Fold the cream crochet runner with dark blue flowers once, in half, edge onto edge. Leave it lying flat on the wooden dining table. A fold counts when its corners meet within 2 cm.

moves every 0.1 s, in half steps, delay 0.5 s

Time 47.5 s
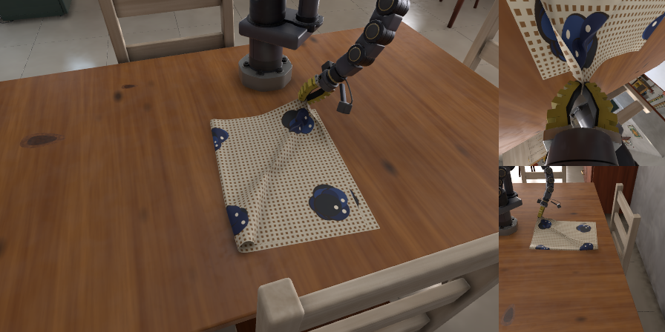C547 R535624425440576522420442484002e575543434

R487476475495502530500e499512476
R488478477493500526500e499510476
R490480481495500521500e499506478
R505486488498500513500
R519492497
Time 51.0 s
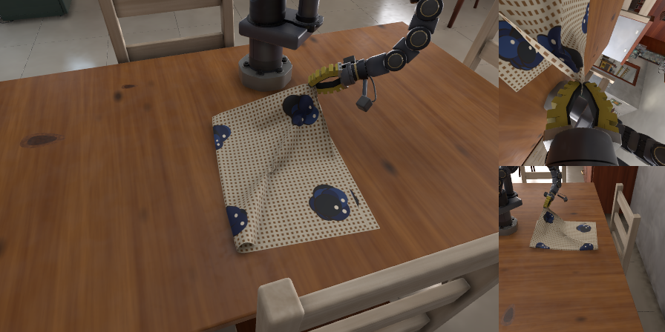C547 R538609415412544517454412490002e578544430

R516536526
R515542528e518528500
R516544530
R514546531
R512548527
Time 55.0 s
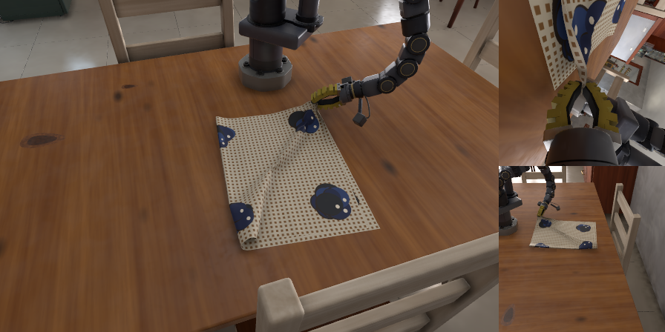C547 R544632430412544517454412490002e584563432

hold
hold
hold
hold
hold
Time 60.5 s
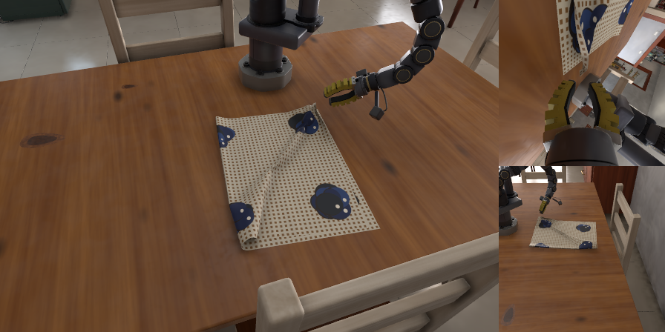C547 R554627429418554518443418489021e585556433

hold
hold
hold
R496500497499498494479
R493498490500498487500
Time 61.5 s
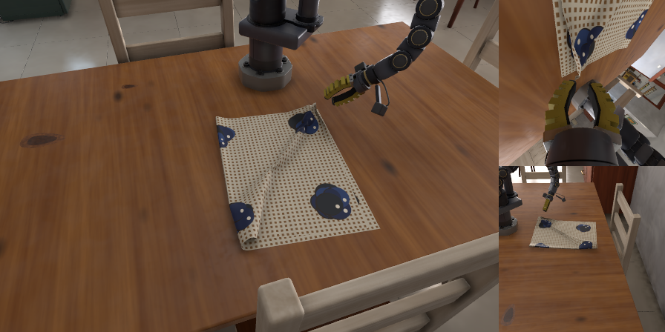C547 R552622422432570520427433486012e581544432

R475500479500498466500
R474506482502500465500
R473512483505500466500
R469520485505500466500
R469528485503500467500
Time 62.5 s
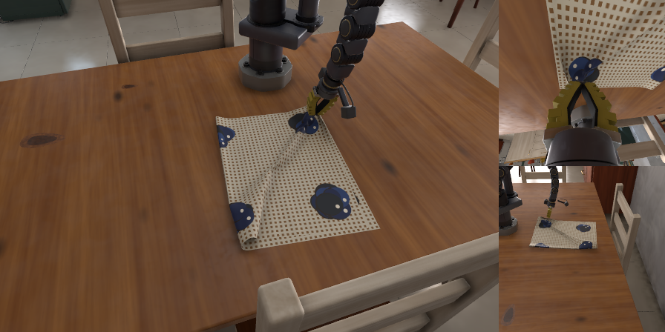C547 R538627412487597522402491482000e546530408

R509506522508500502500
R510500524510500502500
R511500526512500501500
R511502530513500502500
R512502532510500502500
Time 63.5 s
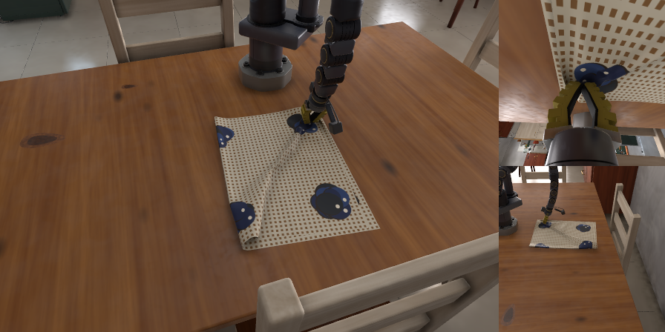C547 R540637421493594534402500482000e542542402

R511500530
R510500527
R508500523
R505500513
hold
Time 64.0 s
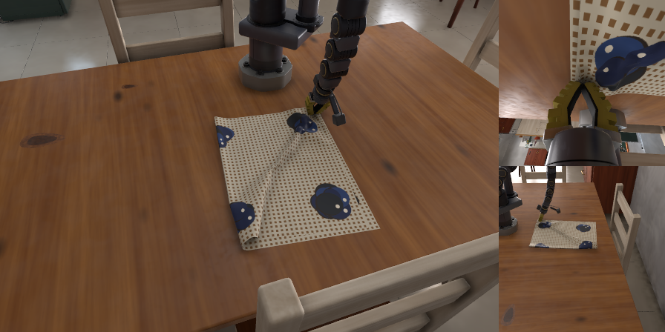C547 R543637430493593536402500482000e547543405

hold
hold
hold
R499500494
R497502490
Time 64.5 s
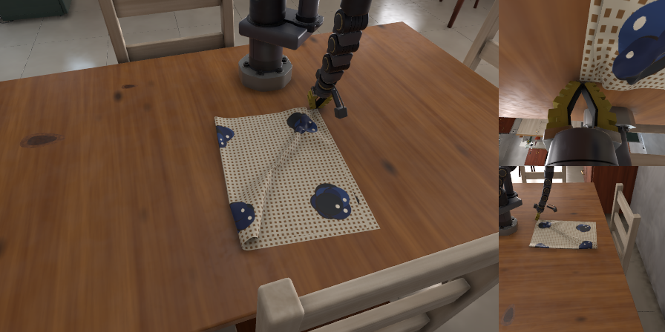C547 R545637436493593536402500482000e550543408

R496504493
R498506496
R500504500
R500498500
R500488500
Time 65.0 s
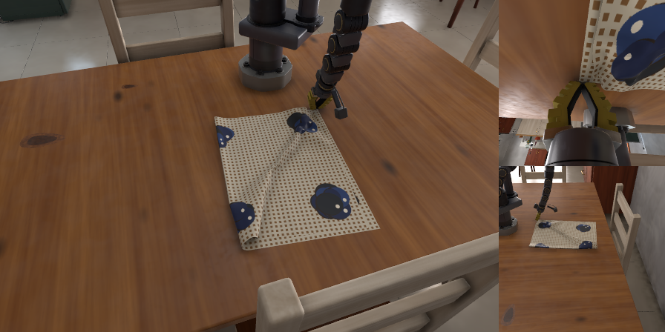C547 R545638435493593536402500482000e550543408

R498476496500500500536
R495464482
R493458470497500499500
R493460461493500499500
R492468459493500499500
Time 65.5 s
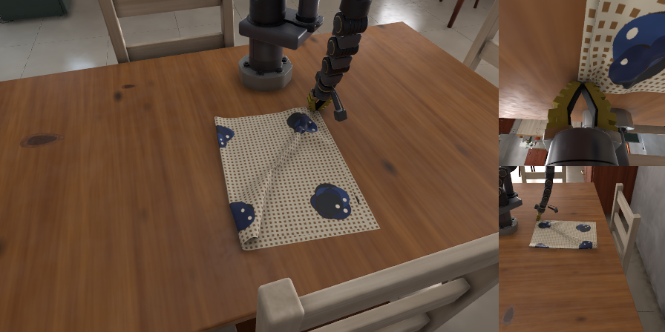C547 R545638434493593536402500482000e549544407

R494478467493500499500
R497486477
R498492488
hold
hold
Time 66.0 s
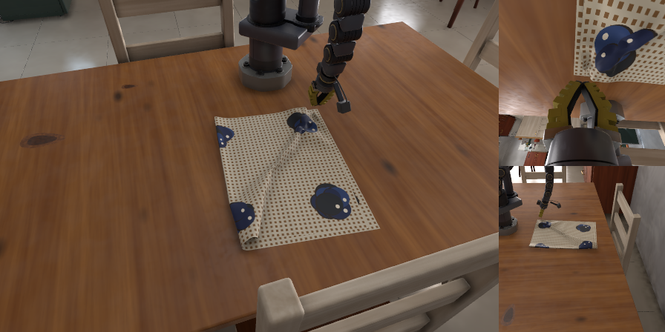C547 R543627426494594533402500482000e545531409

hold
hold
hold
R492506511502500499487
R484514522504500500500
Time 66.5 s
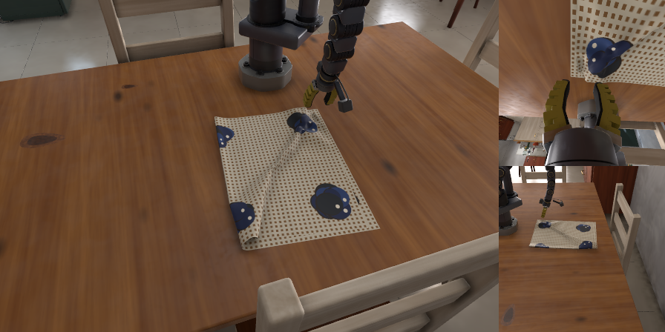C547 R543625422494595531402500482038e544529409

R478522532507500501500
R474528536508500502500
R478532532
R485532524503500501500
R491526514
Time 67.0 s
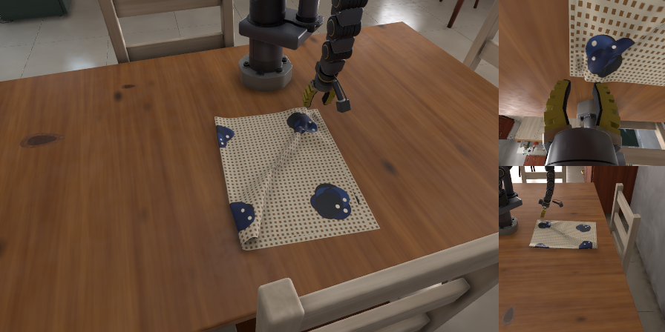C547 R541627425494594532402500482027e543531409

R495518507
R497510504
hold
hold
hold
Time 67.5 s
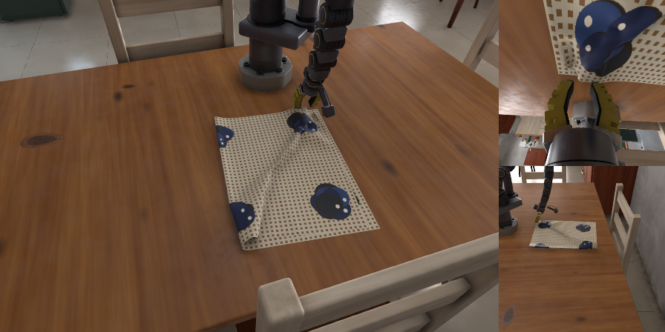C547 R536635432493593536402500482027e541540406

R501506502
R501512502
R500512500
R500510500
hold
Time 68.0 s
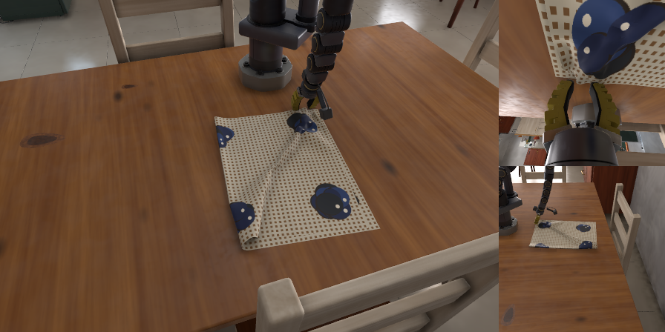C547 R536636433493593537402500482027e541541405

hold
hold
R503502501500500500503
R504502500500500500506
R504502500
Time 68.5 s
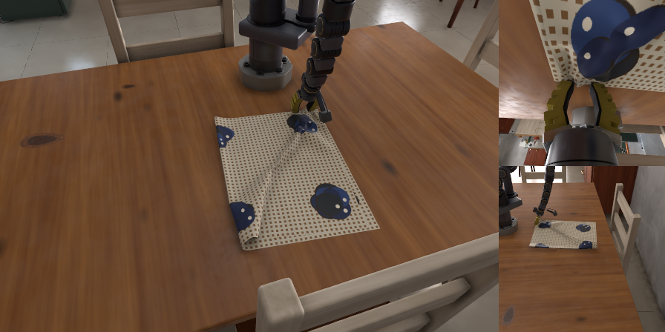C547 R536638433493593537402500482027e541544404

R506502499
R506502499
R507502501500500500506
R507502501
R504502500
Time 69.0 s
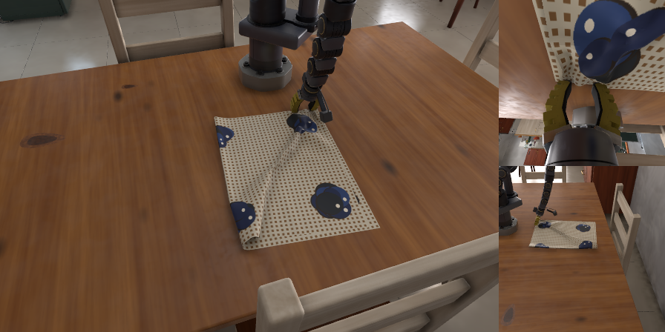C547 R536638433493593537402500482034e542544405

R504502500
R504502500
hold
hold
R502502499
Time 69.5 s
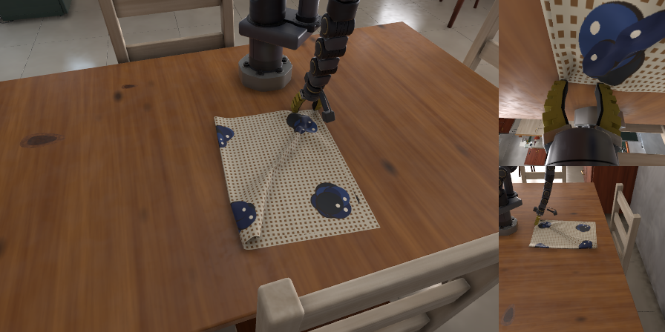C547 R538638433493593537402499482043e543544405

hold
hold
hold
hold
hold
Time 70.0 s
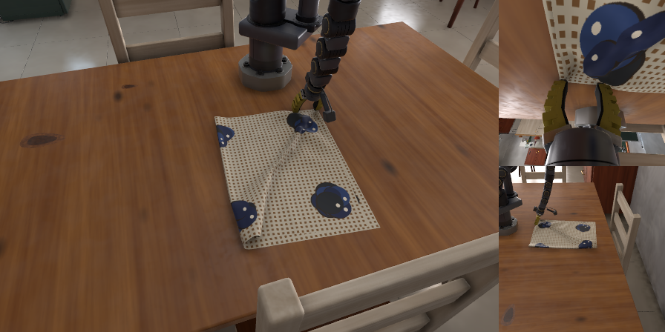C547 R538638433492593537402499482043e544544405

R502490499
R503476496
R505464488497500499500
R509458479496500497500
R515462469495500498500
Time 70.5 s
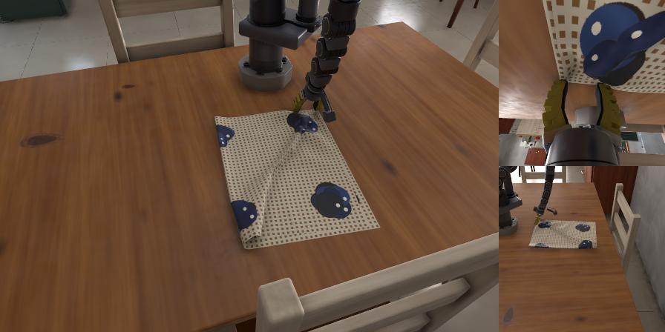C547 R538638434492593537402499482043e544544405

R517470464493500499500
R514480470493500499500
R509486479
R505492488
hold
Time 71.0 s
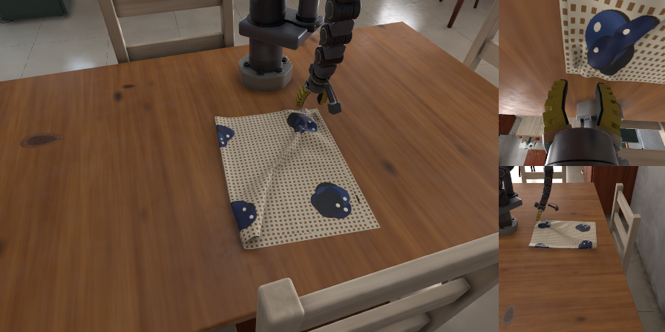C547 R541629429494594534402500482043e543534409

hold
hold
R494508506495500498492
R485516510489500497500
R477526512487500498500
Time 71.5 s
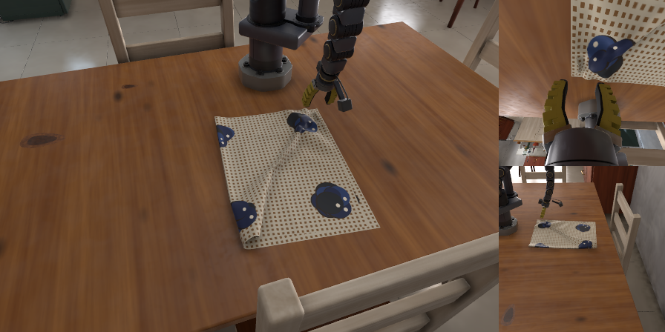C547 R543626424494595531402500482043e544530410

R476534510486500499500
R483538511490500498500
R490538507
R496532505
R500522500
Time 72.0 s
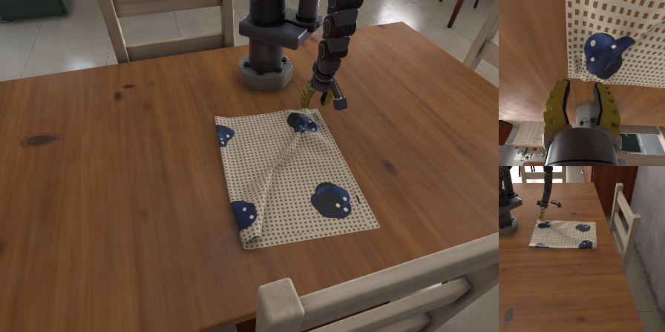C547 R541628425496597526402500482037e543531410

hold
R501502502
hold
hold
hold
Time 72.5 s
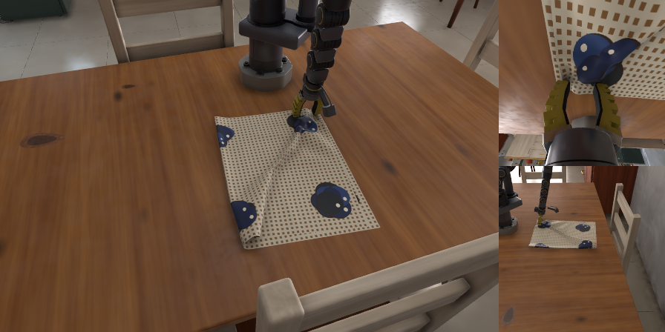C547 R537638427496598520402500482037e541541407

hold
R503502501500500500505
R505502502500500500507
R505502502
R505502502
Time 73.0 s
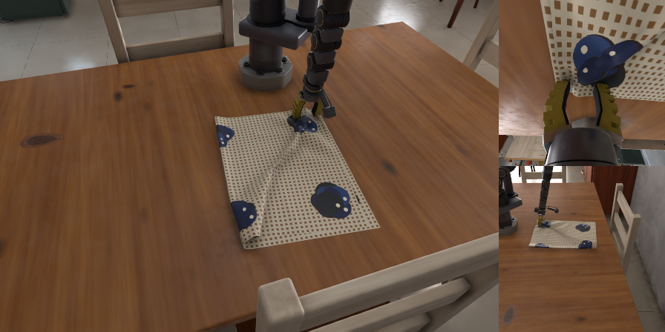C547 R537638427496598520402500482037e541542407

R505502502
R505502502502500499506
R505502502
R504502503
hold
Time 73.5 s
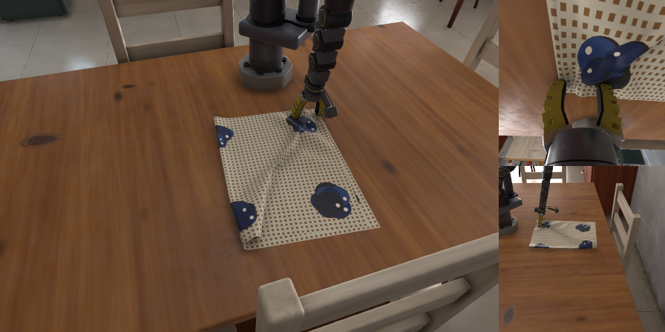C547 R538638428496598520402500482046e543542407

hold
hold
R500484500
R501468497
R497460481
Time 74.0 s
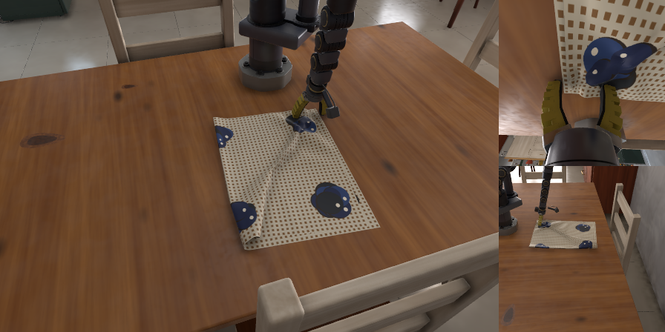C547 R539639428496598520402500482055e543542407

R492458468
R490468469
R493480474
R496490488
hold
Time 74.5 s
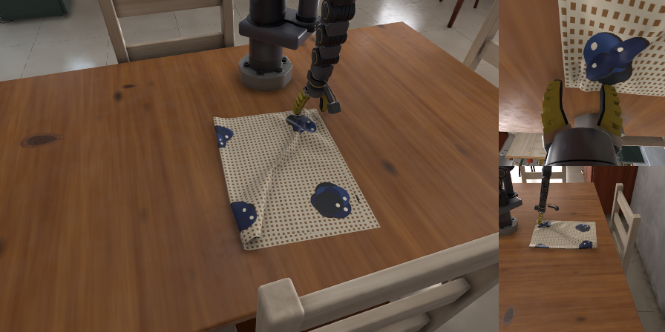C547 R539633426496598520402500482054e542536409

R500500500
hold
R501500497
R502496483497500499500
R504492464493500499500
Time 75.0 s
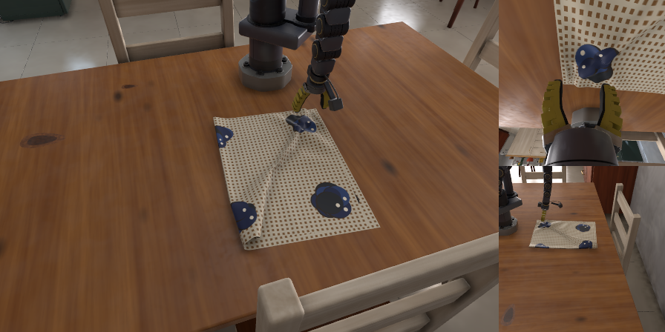C547 R538628421496598521402500482054e539530409

R505490445490500498500
R506488431490500498500
R509490418488500499500
R511492406486500499500
R512492403485500497500
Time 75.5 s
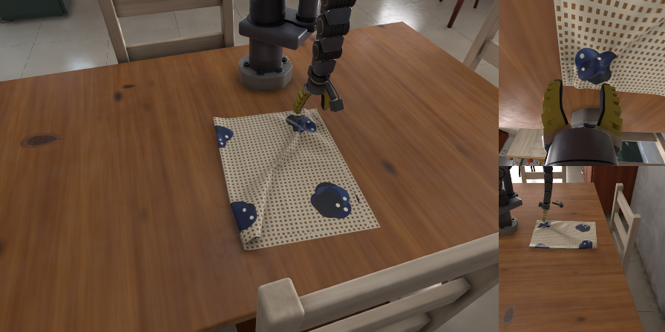C547 R538627417497598518402500482054e539529409

R512494403485500497500
R511500401486500499500
R511502401486500499500
R514504402485500497500
R515510404485500497500
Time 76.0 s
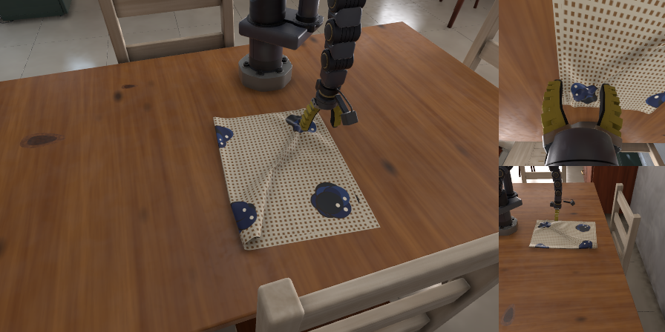C547 R541625397498600508402500482054e539528405

R513516405487502498500
R513520405487502498500
R513522409486500499500
R513522418487500498500
R512520433490500498500
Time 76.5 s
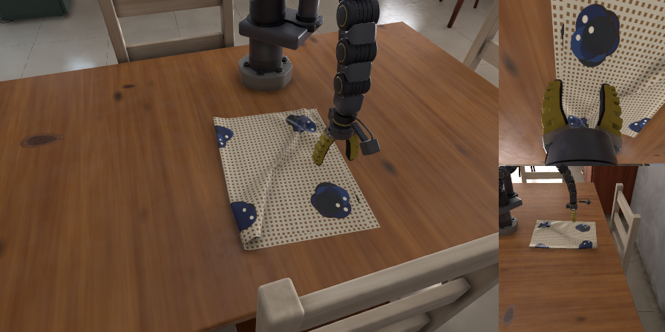C547 R545625369501600494402500482054e539532396

R507518449493500499500
R505512463493500499500
R503508476
R501504488
hold
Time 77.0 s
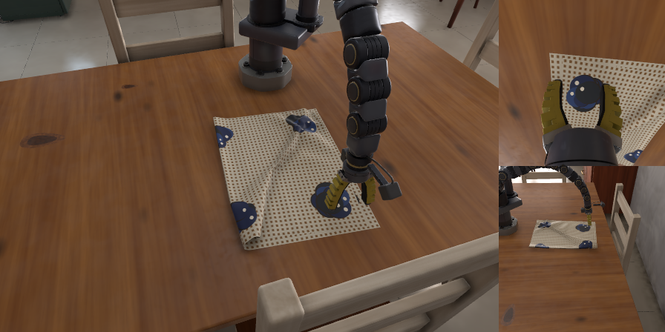C547 R549631345503599484402500482054e538544386

hold
hold
R503500501500498500474
R504502500500494500500
R504502500499494498500
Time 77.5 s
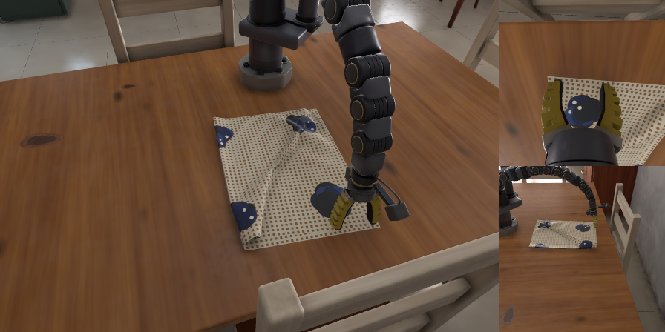C547 R550633337503598480402500482054e537552382

R503502501499494498500
R503504501500494500500
R504504500502494499500
R504502500502494499500
R504502500500494500500
